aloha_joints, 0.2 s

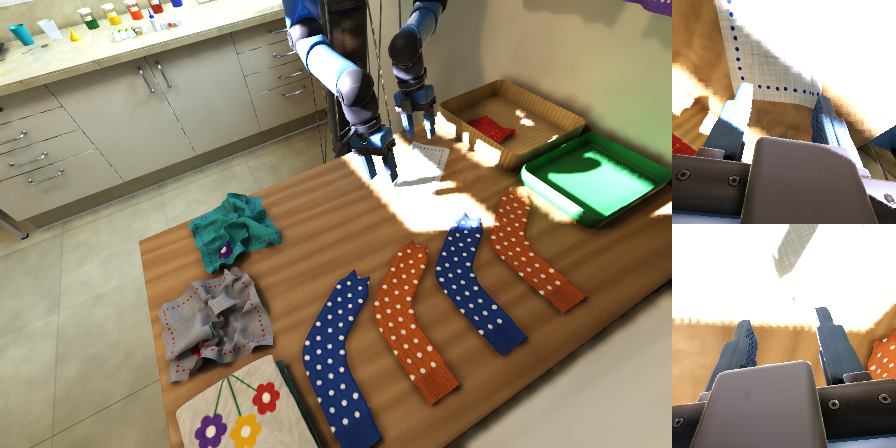R joints 3 0 97 10 -81 -121, 493 -197 58, 27 17 -95, 84 44 31, 54. L joints -46 1 95 -18 -90 -17, 395 -16 58, 28 14 -95, -84 -44 -32, 54. Torso joints 770. Base. Camera 1005 -514 601, -60 21 -77, 42 90 -8
[-0.807, 0.019, 1.660, -0.308, -1.579, -0.295, 0.57, 0.052, -0.008, 1.690, 0.182, -1.419, -2.114, 0.57, 0.770, 0.000, 0.000, 0.000]

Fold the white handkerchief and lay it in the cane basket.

[-0.737, 0.027, 1.662, -0.261, -1.542, -0.466, 0.57, 0.015, -0.027, 1.721, 0.134, -1.426, -1.965, 0.57, 0.770, 0.000, 0.000, 0.000]
